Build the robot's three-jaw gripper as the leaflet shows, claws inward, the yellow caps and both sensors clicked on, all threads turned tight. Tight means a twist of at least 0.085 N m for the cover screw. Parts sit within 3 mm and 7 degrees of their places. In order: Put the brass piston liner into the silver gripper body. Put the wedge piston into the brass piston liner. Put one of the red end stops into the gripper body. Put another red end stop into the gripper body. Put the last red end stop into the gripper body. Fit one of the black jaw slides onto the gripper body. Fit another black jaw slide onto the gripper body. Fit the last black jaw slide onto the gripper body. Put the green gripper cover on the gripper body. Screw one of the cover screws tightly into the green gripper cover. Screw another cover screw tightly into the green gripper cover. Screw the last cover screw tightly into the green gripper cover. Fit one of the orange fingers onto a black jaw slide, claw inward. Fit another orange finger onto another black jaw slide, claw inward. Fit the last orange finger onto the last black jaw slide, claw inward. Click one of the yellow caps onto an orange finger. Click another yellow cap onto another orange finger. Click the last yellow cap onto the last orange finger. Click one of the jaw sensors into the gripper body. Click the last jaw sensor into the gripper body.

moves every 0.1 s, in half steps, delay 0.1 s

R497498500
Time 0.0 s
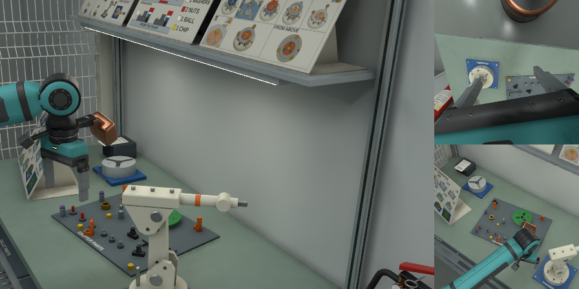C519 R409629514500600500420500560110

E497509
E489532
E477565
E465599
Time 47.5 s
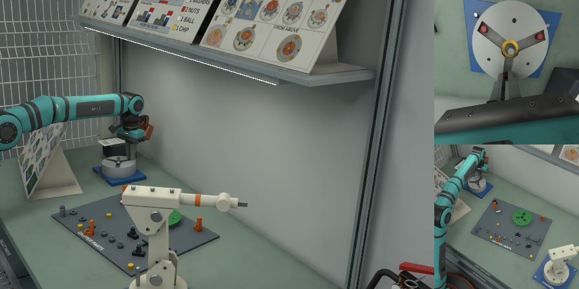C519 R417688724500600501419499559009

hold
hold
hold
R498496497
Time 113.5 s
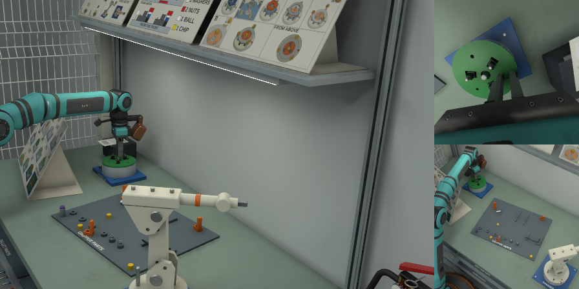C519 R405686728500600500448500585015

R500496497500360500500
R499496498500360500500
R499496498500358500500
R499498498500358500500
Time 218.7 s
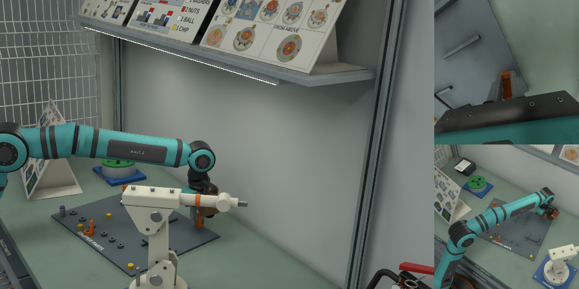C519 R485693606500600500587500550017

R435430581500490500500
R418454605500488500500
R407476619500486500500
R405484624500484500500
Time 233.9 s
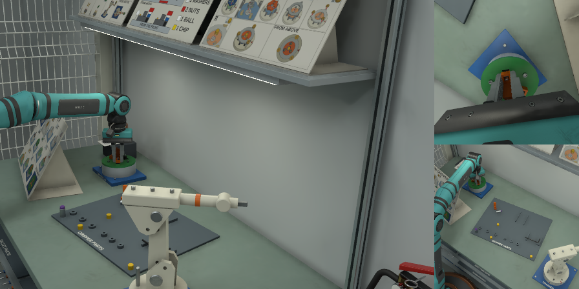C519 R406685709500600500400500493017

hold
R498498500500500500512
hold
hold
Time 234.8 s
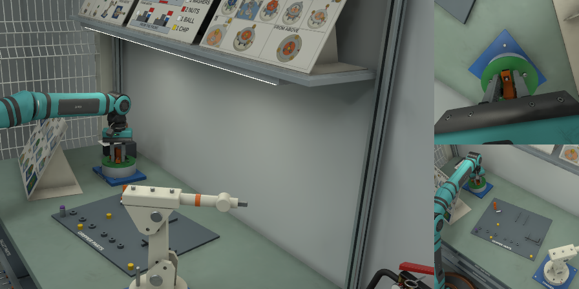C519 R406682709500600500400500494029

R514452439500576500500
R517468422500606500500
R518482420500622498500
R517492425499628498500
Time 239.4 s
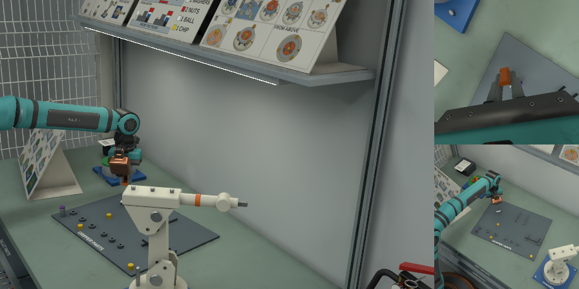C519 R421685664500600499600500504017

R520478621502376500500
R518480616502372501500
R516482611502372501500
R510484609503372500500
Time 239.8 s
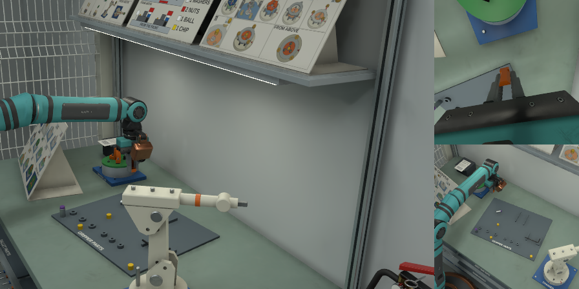C519 R425681684500600499573501568017

R501484609501372499500
R482482609502372499500
R462482609502374499500
R439484604502382500500
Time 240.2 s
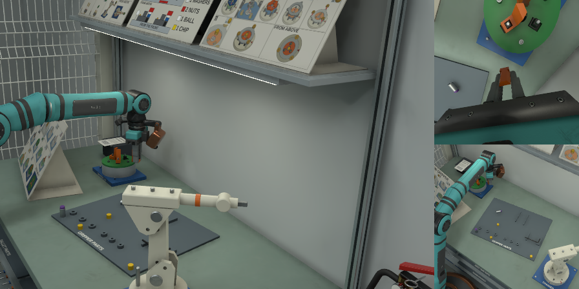C519 R425679702500600499508501600017

R423486596502392500500
R427496578500416500500
R442506558500442500500
R466510532502470501500
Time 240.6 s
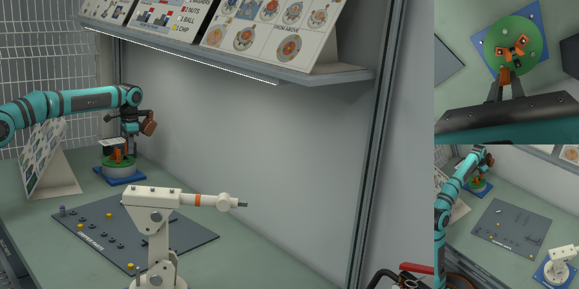C519 R414677718501600500452501588017

R483508513502486501500
hold
hold
hold
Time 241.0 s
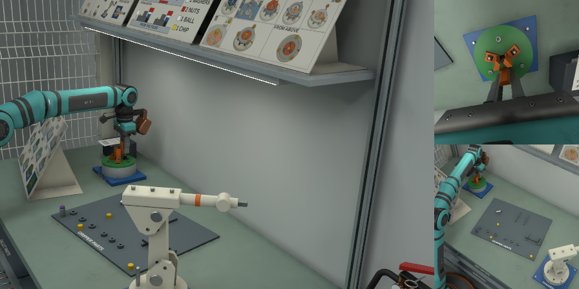C519 R411679721500600500444500583017

R498504499
R499510497
R499514497
R499512497
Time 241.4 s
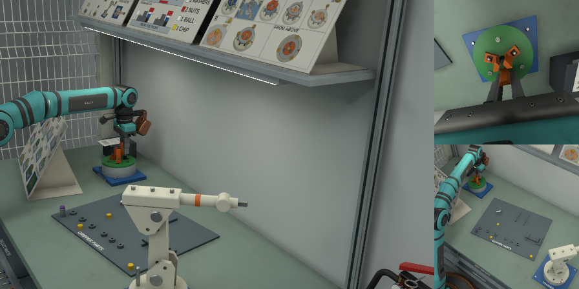C519 R411681721500600500444500583017

R498510499
R498510499
hold
hold
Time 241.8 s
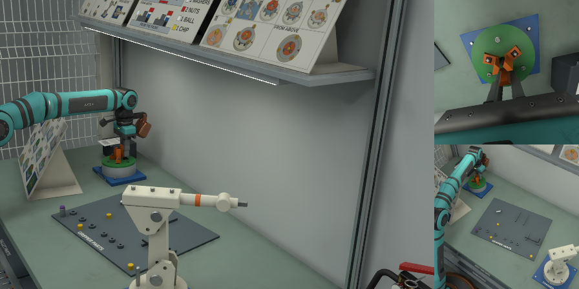C519 R411683721500600500444500583017

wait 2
R498502499
R498508499500502500500
R500510500
R503510502
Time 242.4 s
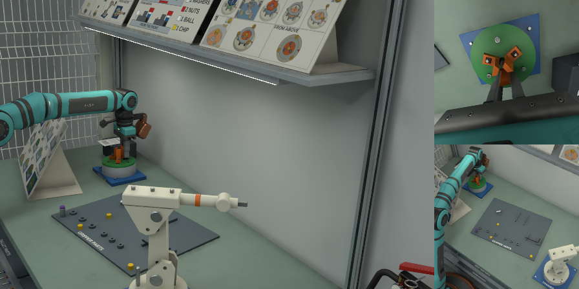C519 R411684721500600500444500583017

R503506502
hold
hold
hold
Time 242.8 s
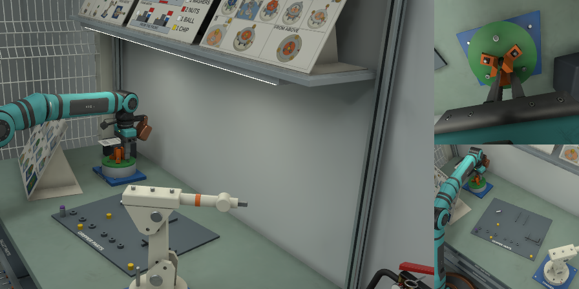C519 R412685721500600500444500583017

R498498499500500500510
hold
hold
hold
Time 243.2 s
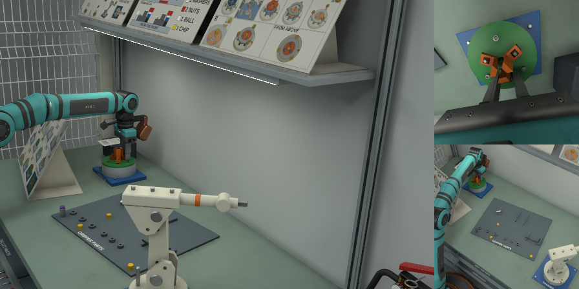C519 R412685721500600500444500583027

R498492499
R498468499
R499436497
R498400489
R497380476
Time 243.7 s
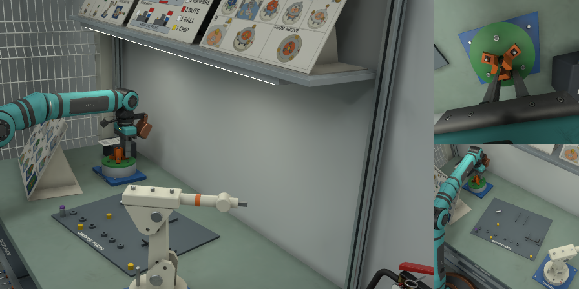C519 R412680721500600500444500583027

R490394443
R486424406
R479462373
R477488355
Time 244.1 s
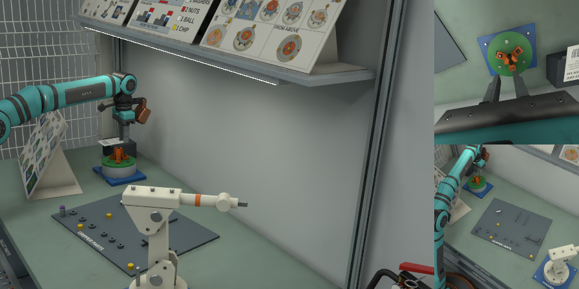C519 R410664711500600500444500583027

R475504346
R475510344
R475510344
R475510344
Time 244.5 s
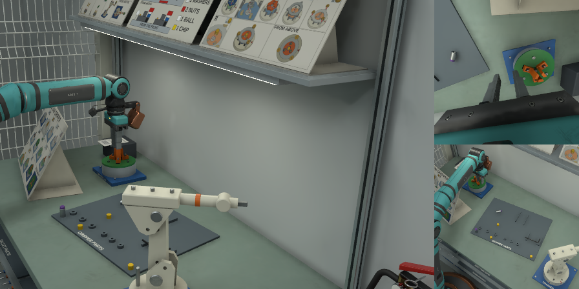C519 R407665686500600501444499583027

R476510345
R476512345498502499500
R475512344
R474512344
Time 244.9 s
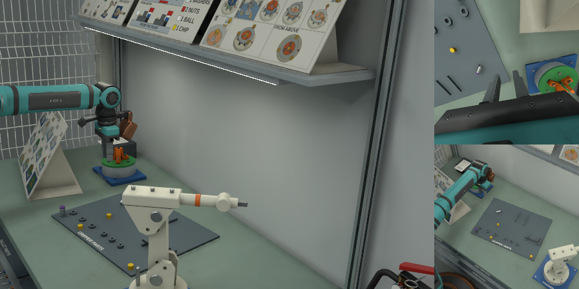C519 R403667660500600501445499583027

R474510344
R475510345
R475510345
R475512345
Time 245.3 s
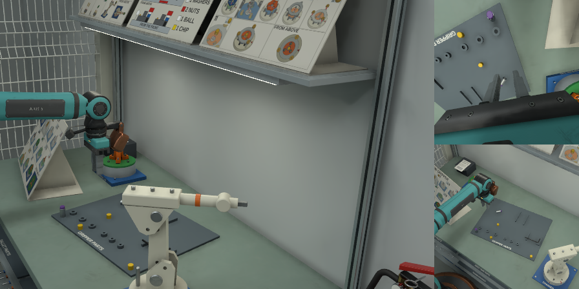C519 R399669635500600501445500584027

R474518347
R477530353
R481562380
R486594412
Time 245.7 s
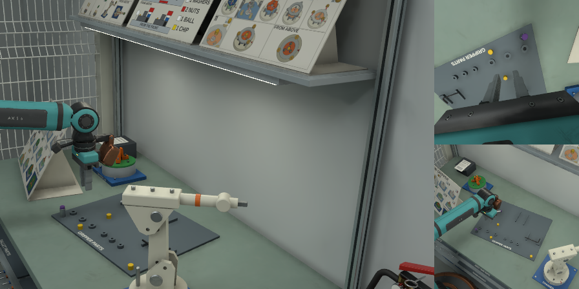C519 R395673610500600501445499584027

R491614451
R495610478
R498576492
R498538496500502500500
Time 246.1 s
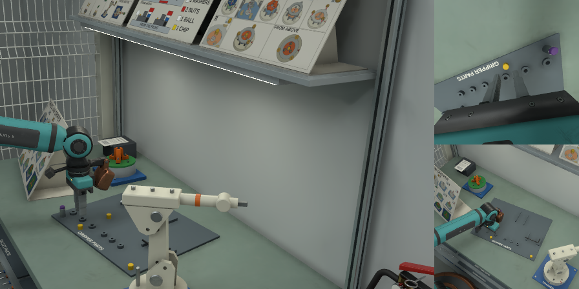C519 R394691601500600500445500584027

hold
hold
R497498501
hold
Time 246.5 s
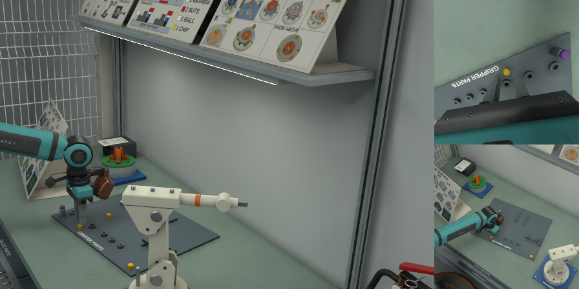C519 R394694601500600500446500584027

R497506501
R497522501
R497530501
R500530500
R500518500
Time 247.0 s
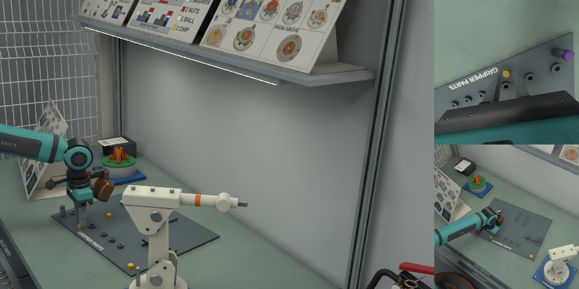C519 R394698601500600500446500584027

hold
hold
hold
R498498499500500500473
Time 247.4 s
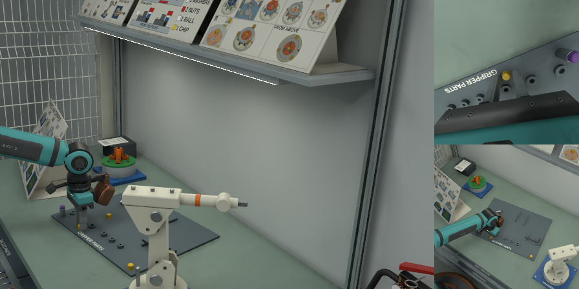C519 R394699601500600500446500584027

hold
hold
hold
R497494501
R497468501
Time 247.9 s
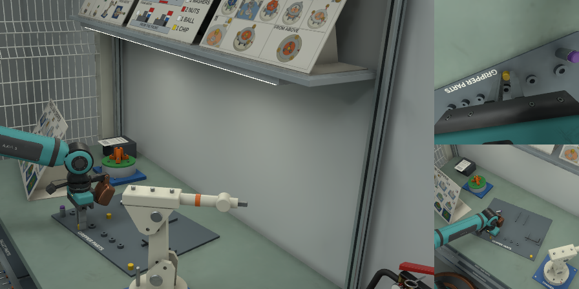C519 R394699601500600500446500584015

R498434503
R499398516
R504378538
R511392576
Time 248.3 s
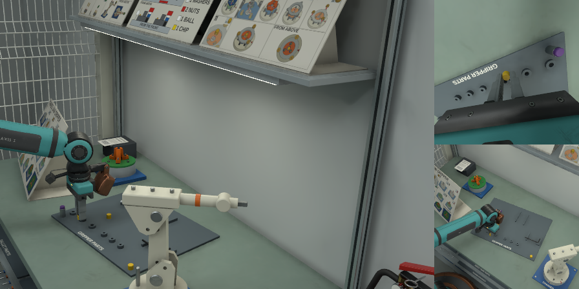C519 R394686604500600500446500584015

R517420613
R521450642500498500500
R521468656
R520474661
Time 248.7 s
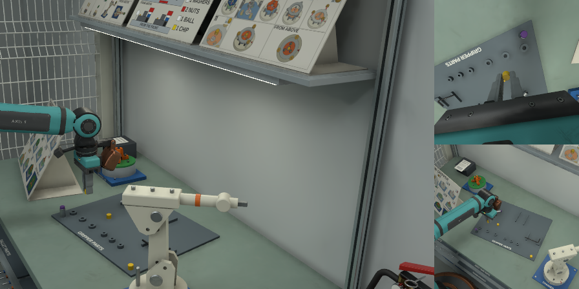C519 R398675624500600499445501584015

R521476662
R522476663
R522478663
R522478663
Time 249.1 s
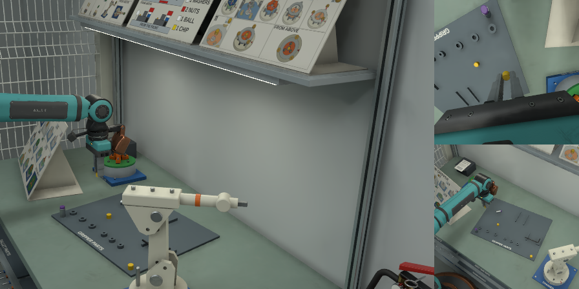C519 R402671651500600499445501584015

R522478663
R522476663502498501500
R521476662
R523478661
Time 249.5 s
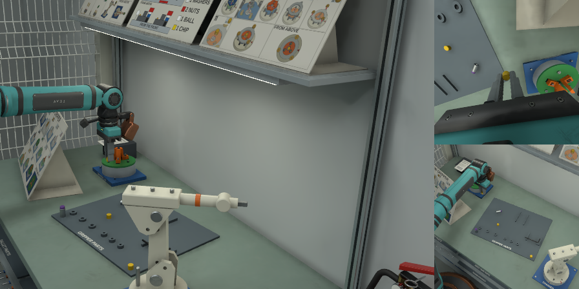C519 R406667678500600499445500583015

R522478661
R522478661
R521482659
R520500646
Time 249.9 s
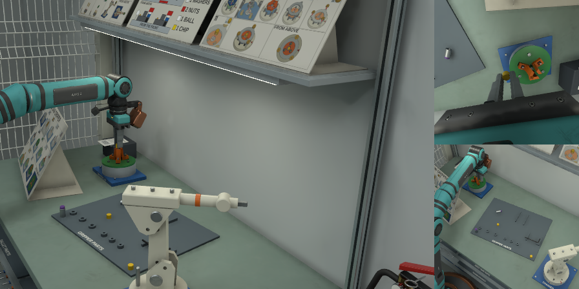C519 R410664704500600500444500583015

R517524625
R511556584
R505574547
R502562516
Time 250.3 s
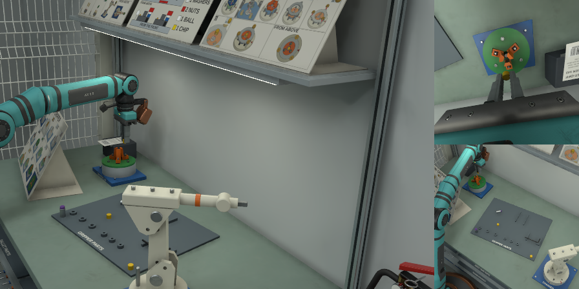C519 R412671721499600499444500583015

R498536503
R498514499
hold
hold
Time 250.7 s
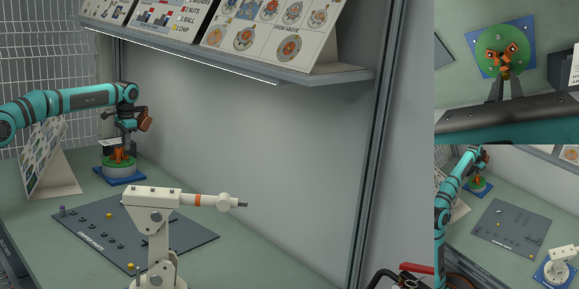C519 R412676721500600500444500583015

hold
R498506499
R499512497
R499518497
R499518497
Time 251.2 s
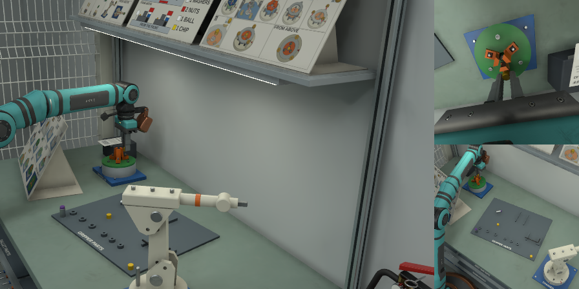C519 R412677721500600500444500583015

R498516499
R498516499
hold
hold
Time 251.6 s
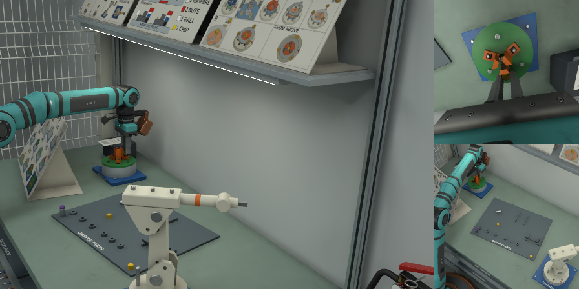C519 R412681721500600500444500583015

hold
R498498499
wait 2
R498500499
R498502499
R498506499
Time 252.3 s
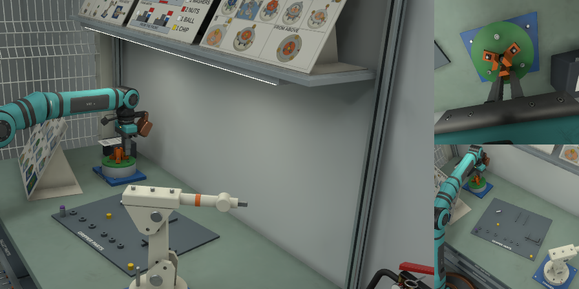C519 R412681721500600500444500583015

R500510500
R500512500
R500516500
hold
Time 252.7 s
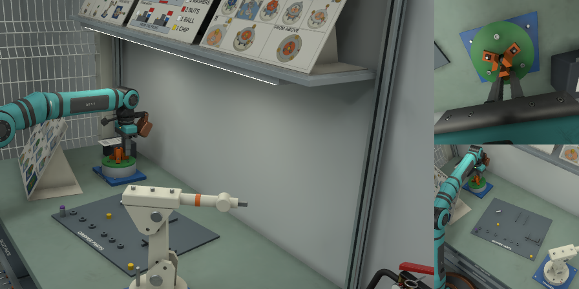C519 R412682721500600500444500583015

hold
hold
R499504502
R497494501
hold
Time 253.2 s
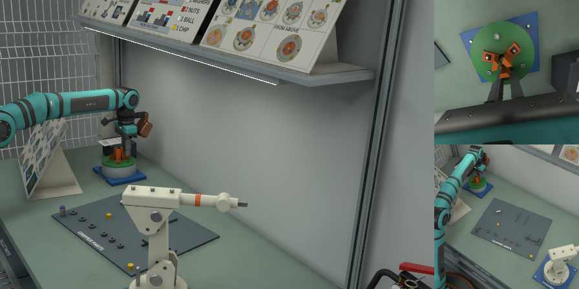C519 R412682721500600500444500583015

R498492499
hold
hold
R498494499500500500512
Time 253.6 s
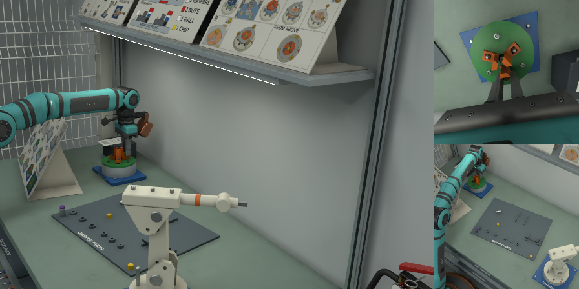C519 R412682721500600500444500583015

hold
hold
R498498499
R498492499
R498468499
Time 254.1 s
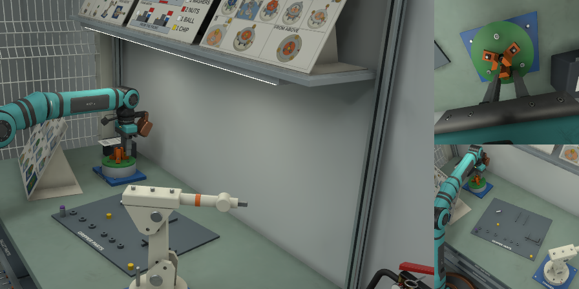C519 R412681722500600500444500583027

R498440496
R498418477
R499414451500498500500
R498436412
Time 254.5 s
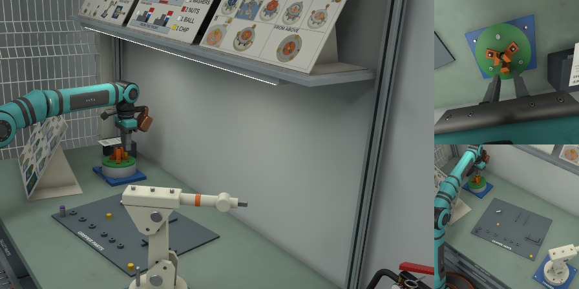C519 R412672720500600500444500583027

R498466378500496500500
R497494355500494500500
R499506346500494500500
R498512345500492500500
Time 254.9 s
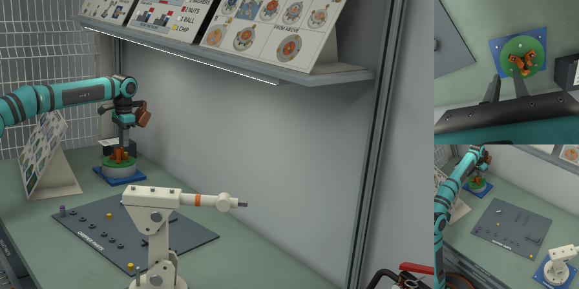C519 R412667700500600500442500582027

R498516344500492500500
R497516344500492500500
R496516345498492499500
R497514346498492499500
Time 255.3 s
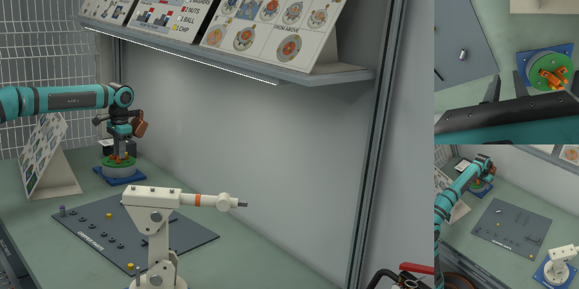C519 R412670675499600501439499579027

R497514345498492499500
R497514344498492499500
R496514344
R497518346498494499500
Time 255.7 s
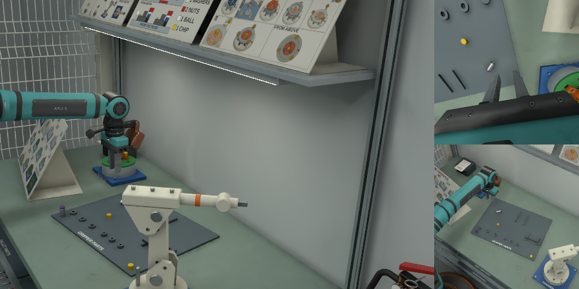C519 R412673649500600500435499576027

R497524350498494499500
R497548370500494500500
R498574397500494500500
R498596436
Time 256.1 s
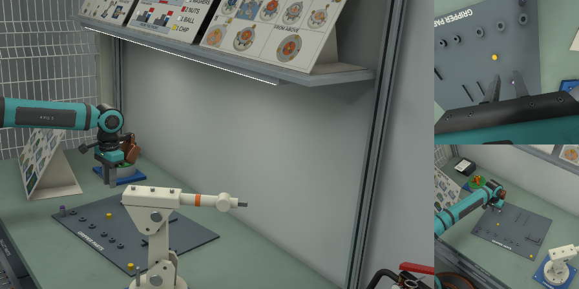C519 R412679625500600501433499574027

R499598469
R497570489
R497536497499500499500
hold
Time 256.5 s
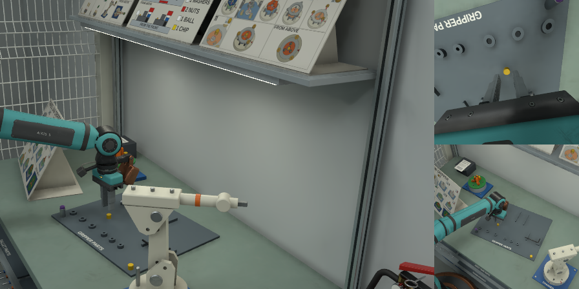C519 R412693620499600500432499573027

hold
R497498500
hold
R497506500
R497522500
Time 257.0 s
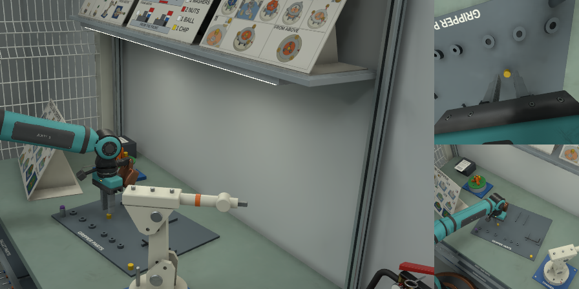C519 R412694620500600500432500573027

R497530500
R497528500
R497518500
hold
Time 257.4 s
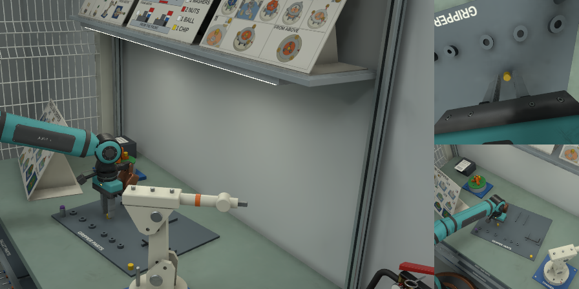C519 R412699620500600500432500573027

hold
hold
hold
R497498500500500500473
hold
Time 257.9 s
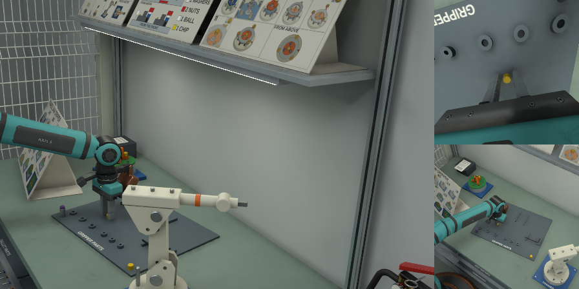C519 R412700620500600500432500573026

hold
hold
R499482499
R497454500
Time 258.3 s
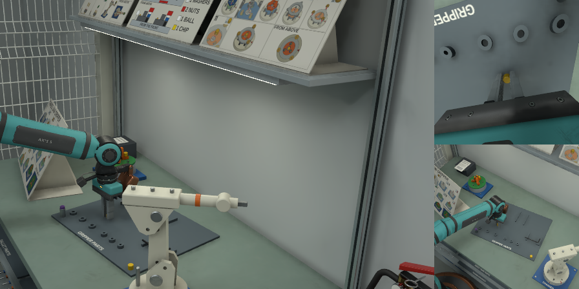C519 R412699620500600500432500573015

R496426516500496500500
R494408544500492500500
R494416579500482500500
R492436615500474500500
